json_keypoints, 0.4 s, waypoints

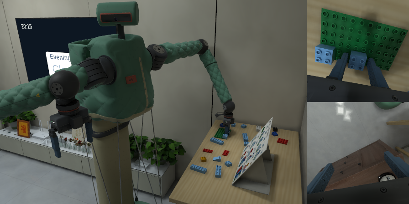R 440 -593 538, 0 0 -100, 0 100 0, 110. L 365 717 23, 0 0 -100, -23 97 0, 42. Base. Camera 1145 -990 970, -62 70 -35, 76 65 -4
{"right": {"points": [440.7, -592.9, 658.4, 440.4, -658.1, 538.5, 440.5, -528.1, 538.3]}, "left": {"points": [365.1, 717.9, 142.9, 358.1, 747.8, 22.7, 372.8, 687.1, 23.0]}, "base": [0.0, 0.0, 0.000]}

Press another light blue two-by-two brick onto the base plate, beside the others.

{"right": {"points": [440.5, -593.8, 658.0, 440.3, -658.8, 538.0, 440.4, -528.8, 538.0]}, "left": {"points": [361.7, 741.1, 188.8, 353.6, 772.8, 68.7, 370.3, 708.5, 69.0]}}
